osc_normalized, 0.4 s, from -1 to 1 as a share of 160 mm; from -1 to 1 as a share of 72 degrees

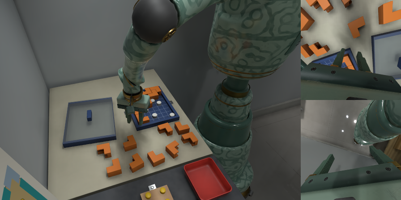R 130 -282 784, -26 4 -96, 3 100 3, 110. L 216 474 819, 0 -1 -100, 91 41 -1, 37. Base. Camera -202 898 1410, 48 -60 -64, -78 -63 0

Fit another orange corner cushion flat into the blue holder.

[0.000, 0.000, 0.000, 0.000, 0.000, 0.000, -1.00, -0.205, 0.639, -0.067, 0.000, 0.000, 0.303, 0.32, 0.000, 0.000, 0.000]
